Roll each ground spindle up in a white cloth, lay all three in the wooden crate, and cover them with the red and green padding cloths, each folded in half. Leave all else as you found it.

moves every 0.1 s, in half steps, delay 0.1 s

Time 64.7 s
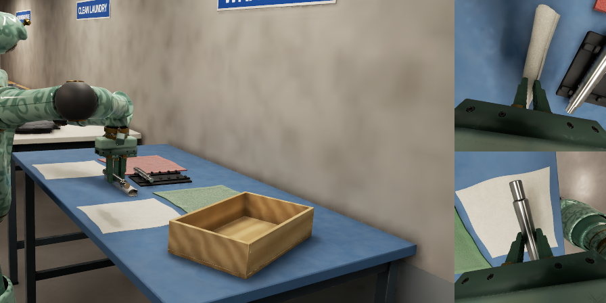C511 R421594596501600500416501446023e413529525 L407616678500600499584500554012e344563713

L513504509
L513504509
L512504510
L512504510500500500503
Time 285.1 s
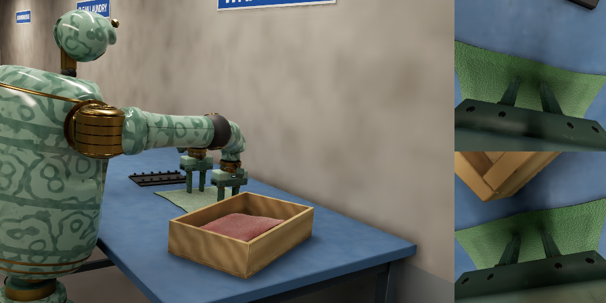C511 R505619626500600501415500447039e491547557 L475621671500600500584500554039e403562667

hold
R500506500500500500497 L500504500500500500497
hold
R500506500500500500497 L498506501500500500497
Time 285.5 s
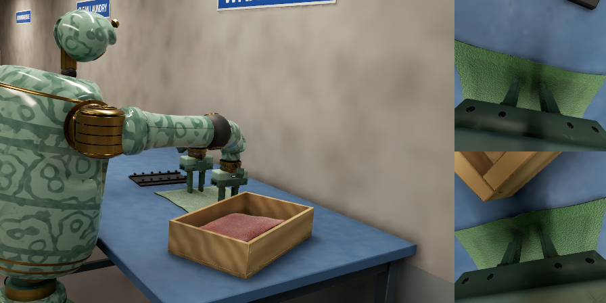C511 R505619626500600501415500447033e491547557 L476621671500600500584500554033e403562667

hold
R499504498498500501497 L498506501500500500497
hold
R500506500500500500497 L500506500500500500497
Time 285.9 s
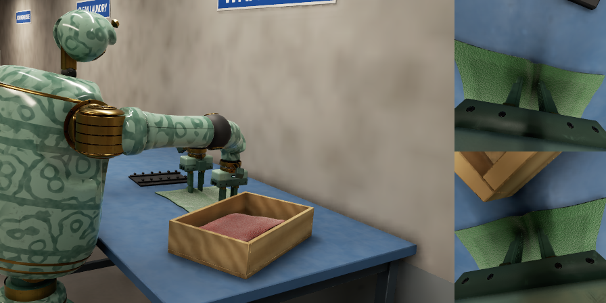C511 R505619626500600500415500447028e491547557 L476621671500600500584500554028e403562667

hold
R499506498500500500497 L498506501501502502497
hold
R500506500498500501497 L498506501500500500497
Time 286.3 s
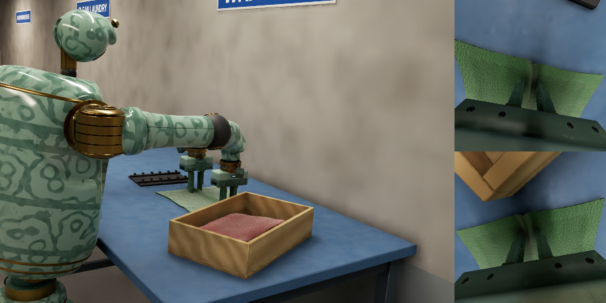C511 R505619626500600501415500447022e491547557 L476621671500600500585500553023e403562667

hold
R499504498500500500497 L500508500500500500497
R499506498 L500506500
R500506500500500500497 L498506501501500502497
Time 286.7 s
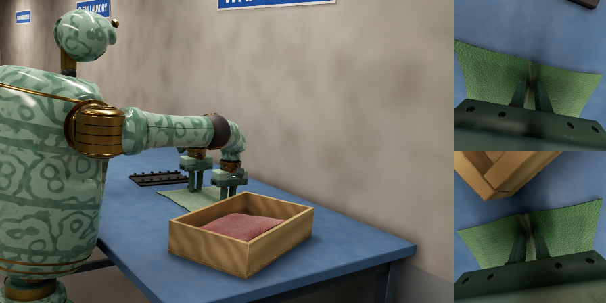C511 R504619626500600501415500447017e491547557 L476621671500600500584500554017e403562667

hold
R499506498498500501497 L498506501500500500497
hold
R499506498500500500497 L500508500500500500497
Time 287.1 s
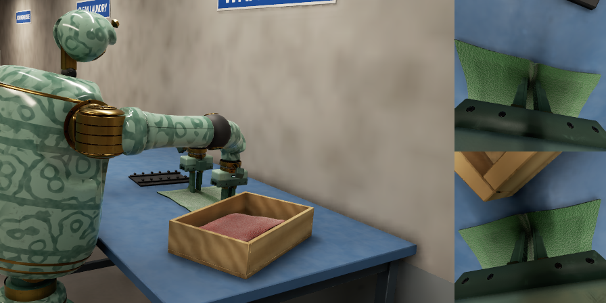C511 R505619626500600500415500447012e490547557 L476621671500600500584500554013e403562667

hold
R500506500500500500497 L497506499501500502497
hold
hold
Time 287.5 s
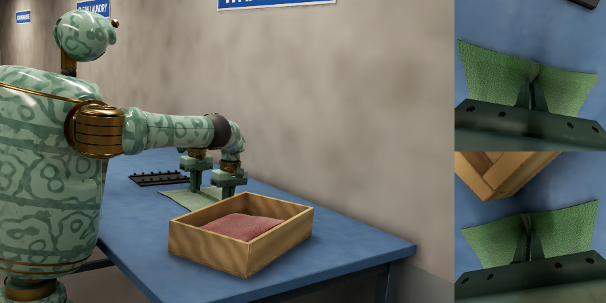C511 R505619626500600501415500447005e491547557 L476621671500600500584500554006e403562667

hold
hold
R500504500500500500507
hold
R499506498
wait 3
L498508501
hold
hold
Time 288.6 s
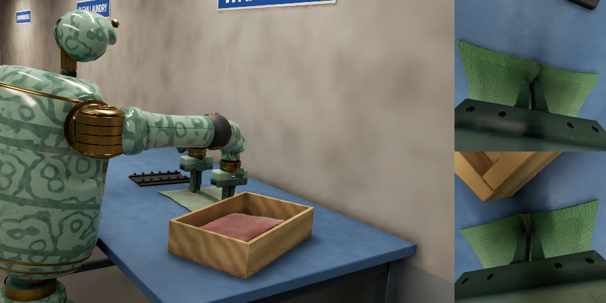C511 R505619626500600501415501447005e491547557 L476621671500600500584500554006e403562667

R500506500 L498506501
hold
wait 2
R500506500498500501490
R500502500 L497504499
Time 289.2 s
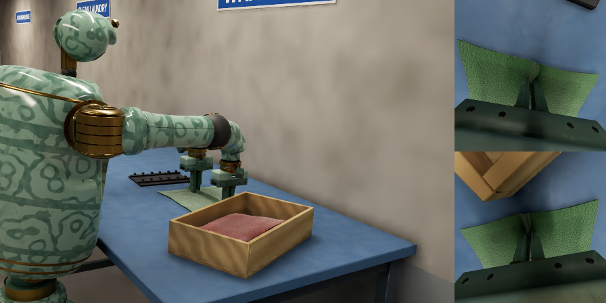C511 R505619626500600501415500447005e490547557 L476621671500600500584500554006e403562667

R500488500 L497490499
R499470498 L499470498500502500500
R497444499 L500444500
R497428499 L497426499
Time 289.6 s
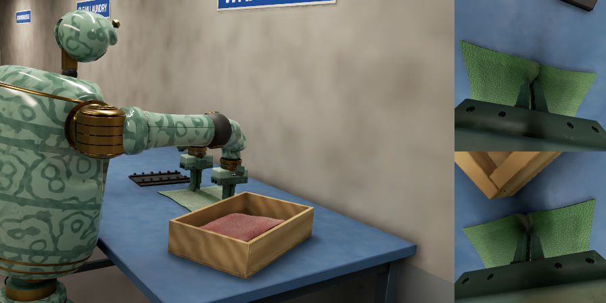C511 R505615626500600500415500447005e491543556 L476617671500600500585500553006e403559668

R498422501 L497422499
R498422501 L497422499
R498424501 L497424499
R493426499 L495426498
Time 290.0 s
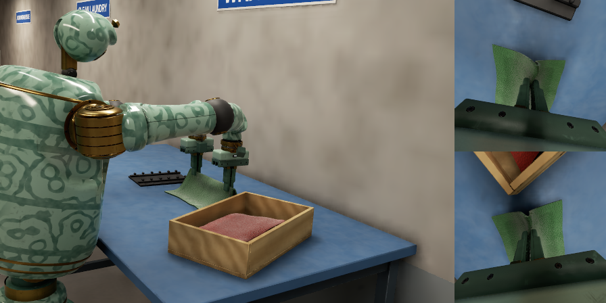C511 R504599626500600500415500447005e491533555 L475601671500600500585499553006e403550670

R483434497 L486434498498502501500
R470442495499502498500 L477442498498504501500
R453454491500510500500 L466456499501510502500
R436466485500516500500 L459466499501514502500
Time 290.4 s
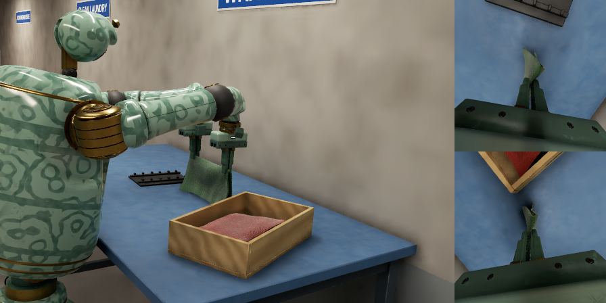C511 R500586626500600500415500448005e492525553 L472588671500600500586500551006e399544672

R422476484498518501500 L451476496500518500500
R412482482498518501500 L442482496500518500500
R408484482498518501500 L437488496498518501500
R408484482500518500500 L439488495498518501500
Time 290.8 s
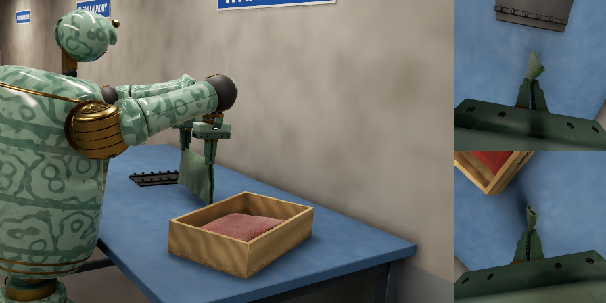C511 R483582622500600500409500459005e492520550 L462583670500600500591499541006e389542677

R408486482501518502500 L439488495501520502500
R407486485501518502500 L438488493501518502500
R407486485498518501500 L438486493498518501500
R405486486498520501500 L438486493498518501500
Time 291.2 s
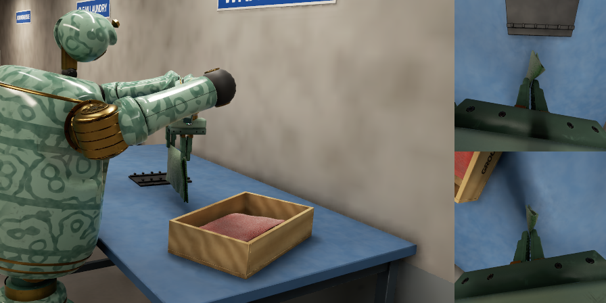C511 R464579619500600500404500471005e490517552 L449581669500600500596500528006e377541680

R407486485500520500500 L438488493499518503500
R407486485500518500500 L440488492501520502500
R408486486501518502500 L441486490500520500500
R409486488499518503500 L441488490498518501500
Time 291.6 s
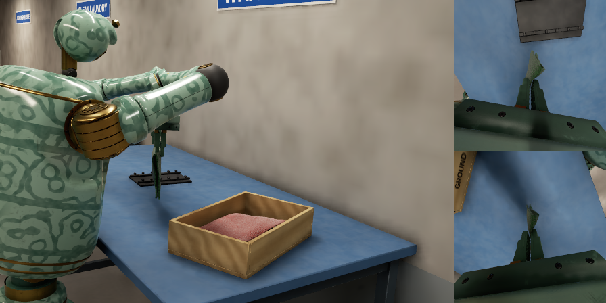C511 R445576615500600500401500484005e485515556 L437578668500600500599500515006e366540682

R413486488500516500500 L444488491499516503500
R423488490500514500500 L451490491501514502500
R440490492500512500500 L461492493500512500500
R459494494499510503500 L473494496498510501500
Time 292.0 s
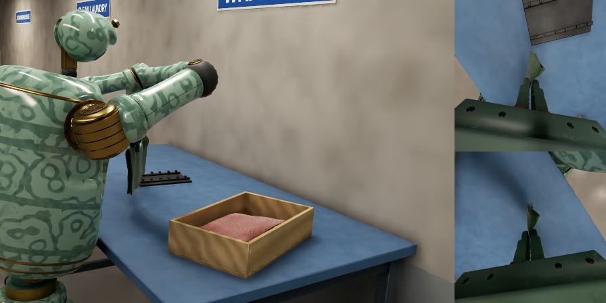C511 R427574613500600500400500496005e478513562 L426576666500600500600500504006e356539682

R478496496 L485496497
hold
hold
hold
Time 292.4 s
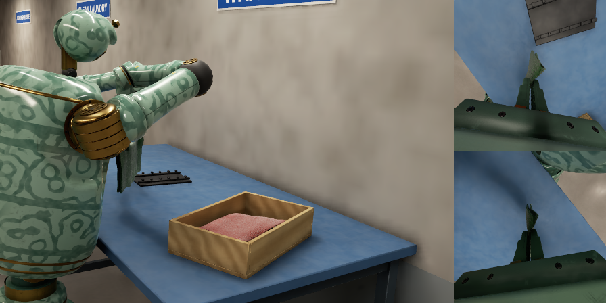C511 R423573613499600500400499499005e477513563 L423575665500600499600500500006e355539682

hold
hold
hold
hold
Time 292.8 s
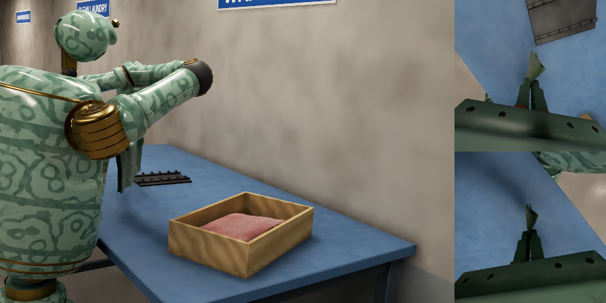C511 R424573613499600500400499499005e477513563 L423575666500600499600500500006e355539682

hold
hold
hold
hold
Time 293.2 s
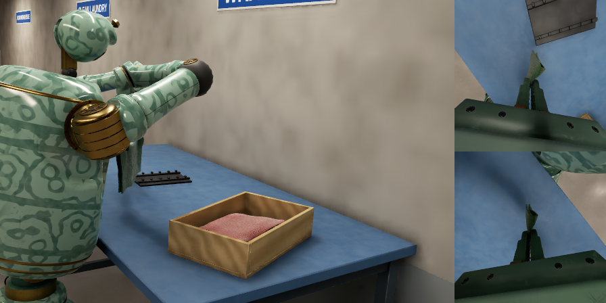C511 R424573613499600500400499499005e477513563 L423575666500600499600500500006e355539682

hold
hold
hold
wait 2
B500500498
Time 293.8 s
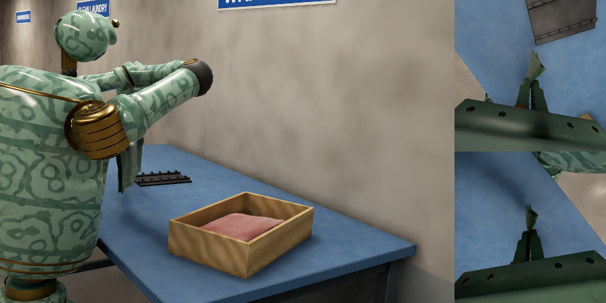C511 R424573613499600500400499499005e477513563 L423575666500600499600500500006e355539682

B501498490
B502494478
B503490464
B503487451
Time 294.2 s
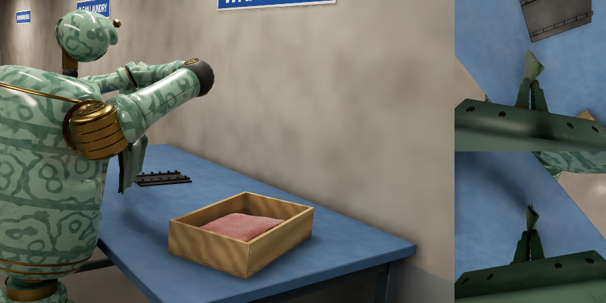C511 R429573609499600499400499505005e480513556 L432575661500600499600500495006e365539681

B504485440
B505483432
B505482426
B505480423
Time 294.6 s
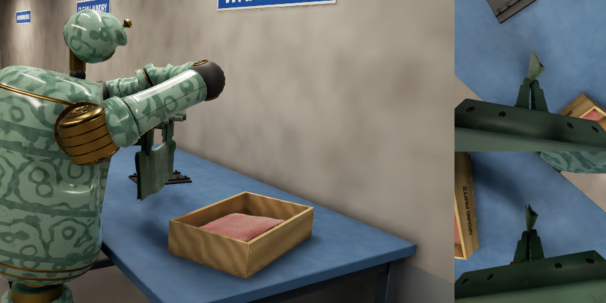C511 R447573593499600500403499524005e486513531 L459575645499600499597500476006e397539677

L499498498502500499500 B505480421
B505480423
B505481427
B504484436
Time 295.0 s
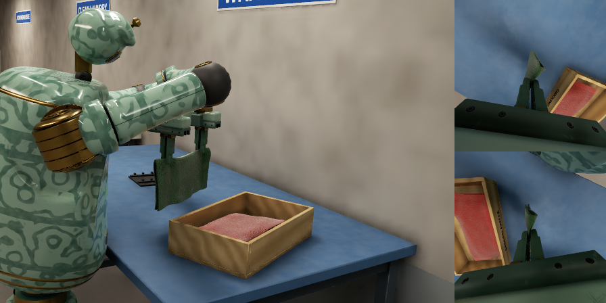C511 R463573571499600500410499544005e487513502 L486575618500600500589500455006e433539664

B504486444
B503489456
B502492469
B501495483
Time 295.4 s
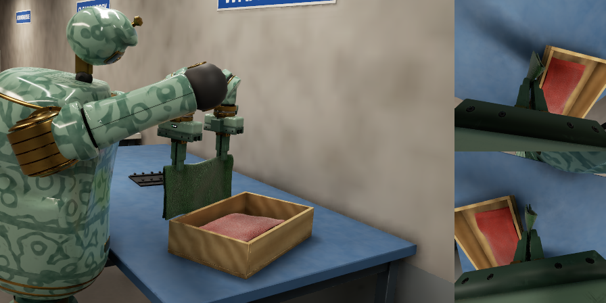C511 R469573556499600500417499556005e485514485 L499575600500600500582501443006e452539652

hold
hold
hold
hold
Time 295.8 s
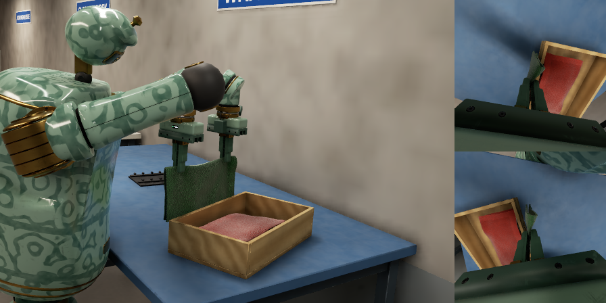C511 R470573555499600500418499557005e484513484 L500575599500600500582500443006e454539651

R499500498
hold
hold
hold
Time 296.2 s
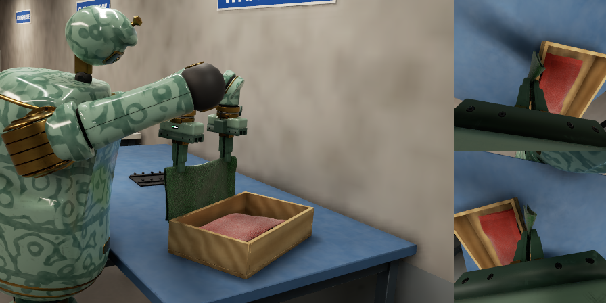C511 R470573555499600500418499557005e484514484 L500575599500600500582500443006e454539651

hold
hold
hold
hold
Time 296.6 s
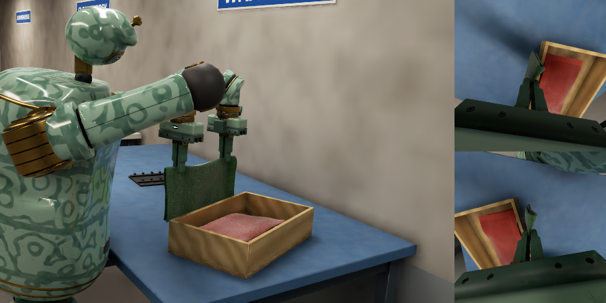C511 R470573555499600500418499557005e484514484 L500575599500600500582500443006e454539651

hold
hold
hold
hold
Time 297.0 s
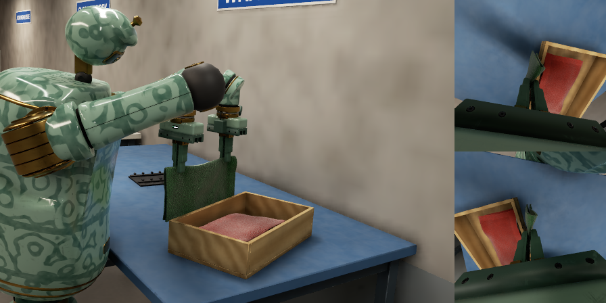C511 R470573555499600500418499557005e484514484 L500575599500600500582500443006e454539651

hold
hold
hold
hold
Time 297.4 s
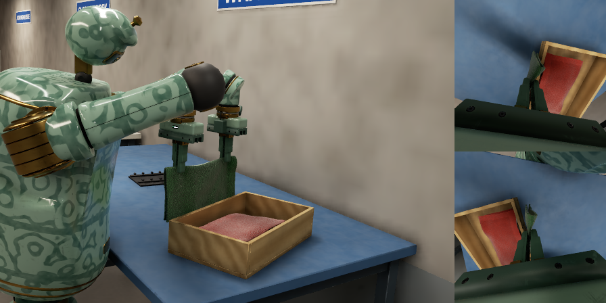C511 R470573555499600500418499557005e484514484 L500575599500600500582500443006e454539651

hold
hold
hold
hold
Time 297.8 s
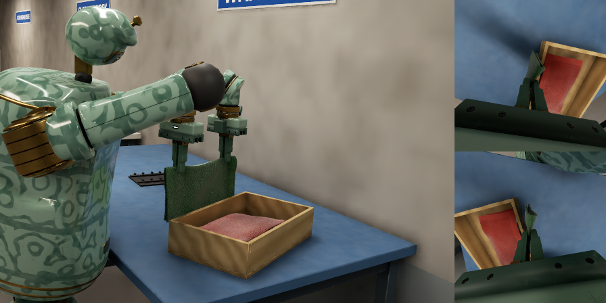C511 R470573555499600500418499557005e484514484 L500575599500600500582500443006e454539651

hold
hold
R504506498 L504506498
R509516495 L507514496500498500500
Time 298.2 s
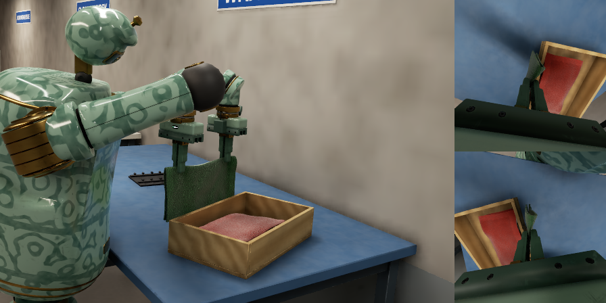C511 R470574555499600500418499557005e485514484 L500576599500600500582500443006e454539651

R516524492500498500500 L512522494
R521528489 L516526492500498500500
R525526487502498499500 L521526489501498502500
R525522483504500503500 L524522486502498504500
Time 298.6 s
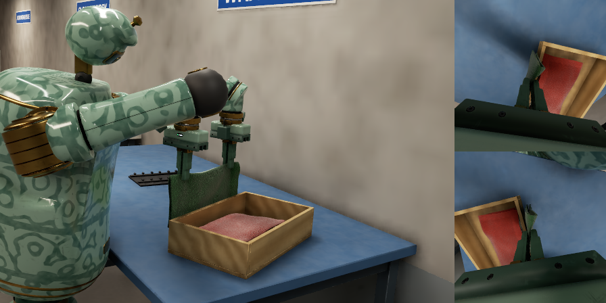C511 R474579553499600500417499556005e486517481 L504581597499600500583501444006e457542649

R526516480505500504500 L527516482504500503500
R528514479503500505500 L528514479505500504500
R528514481503500505500 L528514479505500504500
R527516482503502505500 L528514481503500505500
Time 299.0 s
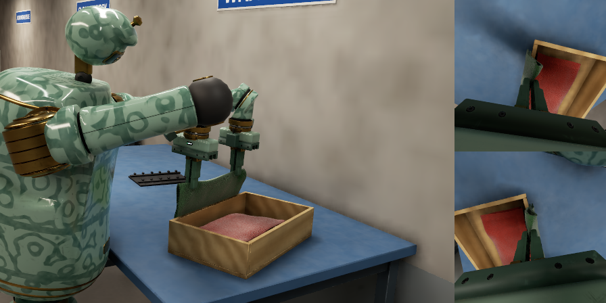C511 R480583549495600503417495555005e489520475 L510585593495600503583506445006e464543644

R527516482505502506500 L528514481503500505500
R526518480505500506500 L526516480505500506500
R526520480505500506500 L524520481505500506500
R524522481506500508500 L525520483505500506500
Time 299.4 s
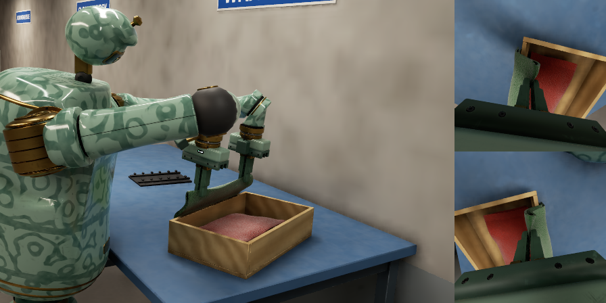C511 R486587545491599506417489555005e491525469 L515588589490599506583512445006e471544638

R523522484505500509500 L523522484505500506500
R523522484505500509500 L523522484506500508500
R523520484506500508500 L523522484506500508500
R522522482506500508500 L525520483505500506500
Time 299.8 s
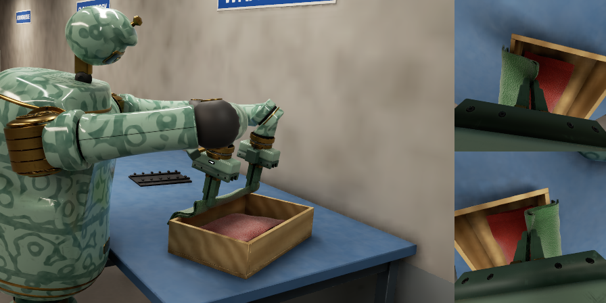C511 R491591542484598510418481554005e492530464 L520593586484598510582519446006e477545630

R522522482506502508500 L525520483505500506500
R523522484506502508500 L525520483505500506500
R523522484506500508500 L523522484505500506500
R523522484505500509500 L523522484506500508500
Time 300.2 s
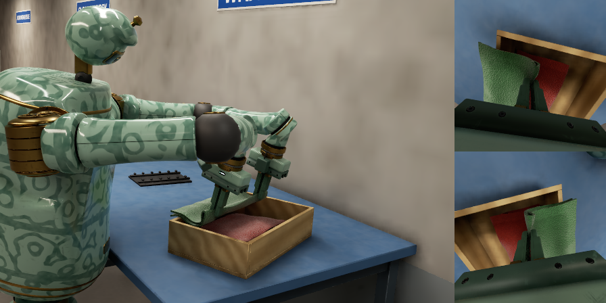C511 R496596538479597515420474554005e492535460 L526598583479597514580525446006e482547622

R523522484505500509500 L523522484506500508500
R523522484506500508500 L522522482505500506500
R522522482506500508500 L522522482505500506500
R522522482506500508500 L523520484506500508500
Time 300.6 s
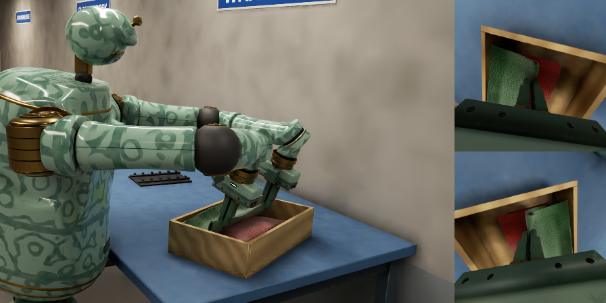C511 R501601535473594518421467552005e493540457 L531603579473594518579533448006e487549612

R521520485505500506500 L521518485505500506500
R520518486505500506500 L520518486505502504500
R515512490503500505500 L515514490503502505500
R510508493502500504500 L510508493502500504500
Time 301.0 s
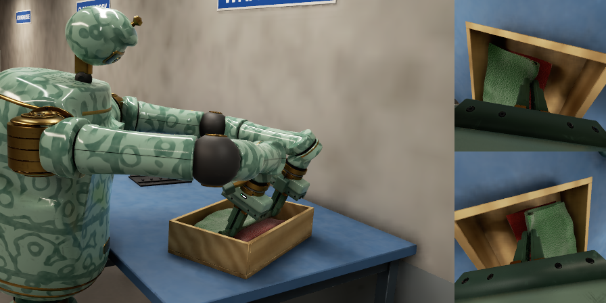C511 R506605532468592521423462551005e492543455 L535607576468592521577538448006e490551601

R503504496501500502500 L504504495
hold
hold
hold
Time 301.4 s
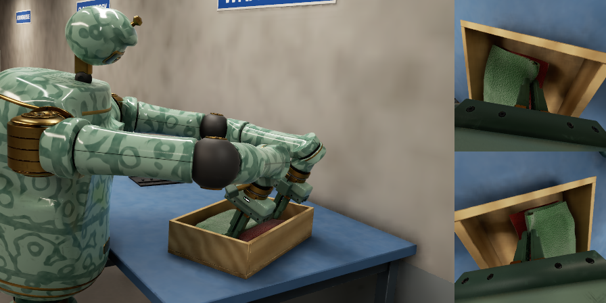C511 R507606532468592522423461551005e492544455 L536607576467592521577539449006e490551599

R500500500
L500498500
L502498499
hold
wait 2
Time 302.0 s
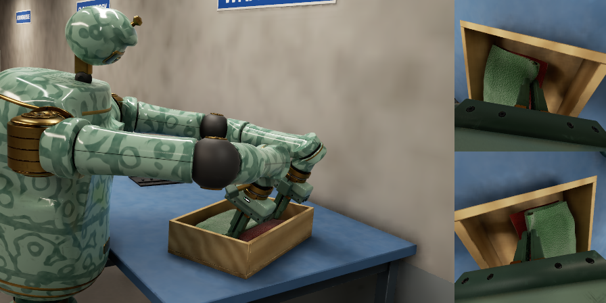C511 R507606532468592522423461551005e492544455 L536607576467592521577539449006e490551599

R498498501500500500518 L498500501500500500516
hold
hold
L499498498
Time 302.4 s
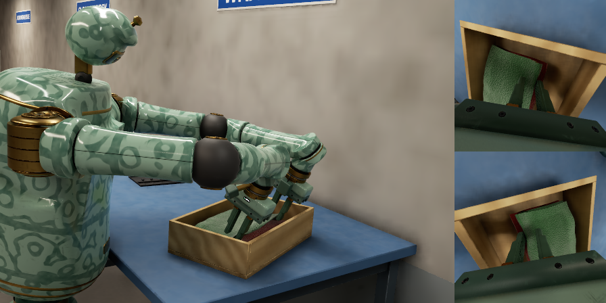C511 R507606532468592522423461551023e492544455 L536607576467592521577539449022e490551599

R501498497499500498500 L501498497499500498500
R506498495498500496500 L506498495498500496500
R512498492496500493500 L512498492496500493500
R516500487493500490500 L516498487495500489500
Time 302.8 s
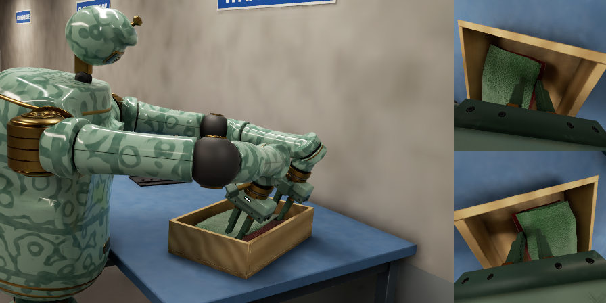C511 R508605531470593520422464552023e492543455 L537607575470593520578536448022e491551598

R516494487492500488500 L516492487494500488500
R513486491492500488500 L513484491491500487500
R508476494492500488500 L508476494491500487500
R503468496492500488500 L503468496492500488500
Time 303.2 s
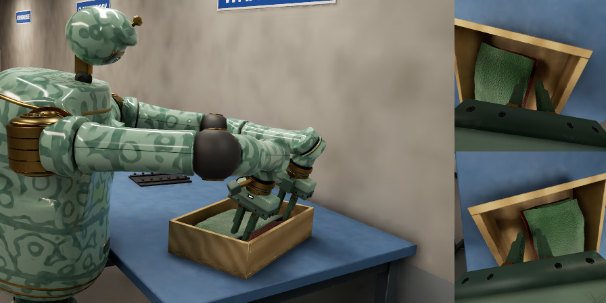C511 R511603529478596515420473553023e492539456 L540605573478596515580526447022e490551601

R502462499491500487500 L500462500492500488500
R498460501492500488500 L496462502492500488500
R491462505493500490500 L491464505493500490500
R487466509495500491500 L485466510495500494500
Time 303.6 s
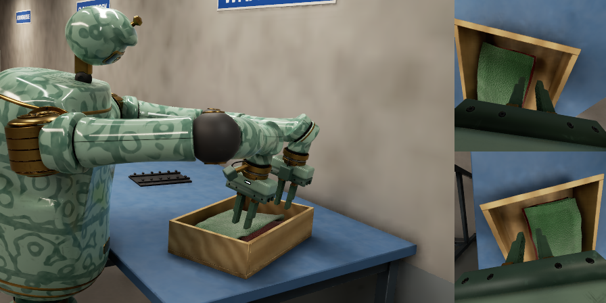C511 R511595529486599510418483555023e492531457 L540597573486599510582517445022e488548609

R481468512496500493500 L480468513497500495500
R478468514495500496500 L478468514497500495500
R478468514495500496500 L479468515495500494500
R479468515495500494500 L479468515495500494500
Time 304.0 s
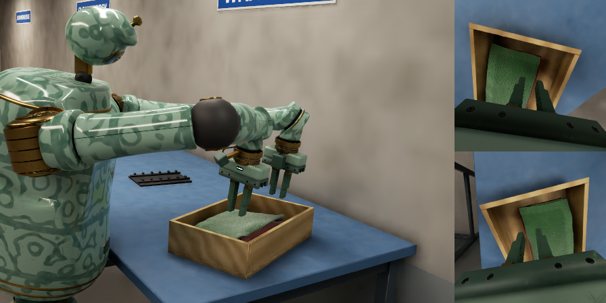C511 R507589532490599507418488555023e491526459 L536591576491599507583511445022e485545617

R479468515496500493500 L476470514495500496500
R478468514496500493500 L478470514495500496500
R478468514495498496500 L478468514495500496500
R478468514495500496500 L478468514495500496500
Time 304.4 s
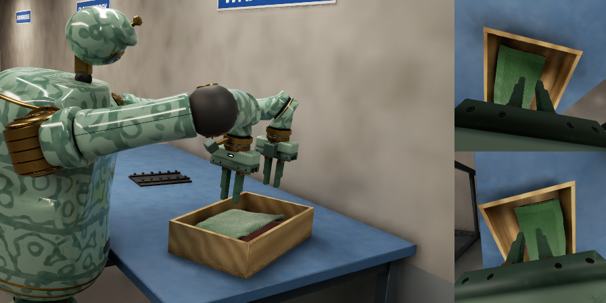C511 R502582535495600503417494555023e490521462 L532584579495600503583506445022e481542624

R478470514497500495500 L478470514497500495500
R480472513496500493500 L480472513497500495500
R485478510 L483476511497500495500
R488482508496500497500 L487482509
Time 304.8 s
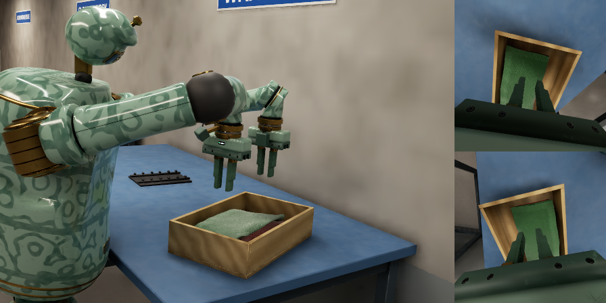C511 R498577537499600501417499556023e488516465 L528579581500600501583501444022e477540630

R493488504 L491488505497500499500
R496494502499500498500
hold
hold
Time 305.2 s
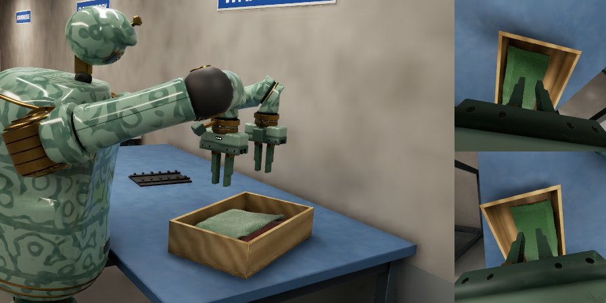C511 R497575538500600500417500556023e488515466 L527577582500600500583500444022e476539631

hold
hold
R490494480500496500540 L482494509500496500540
R482488460500492500540 L463488519500492500540
R472480440500488500540 L439482531500488500540
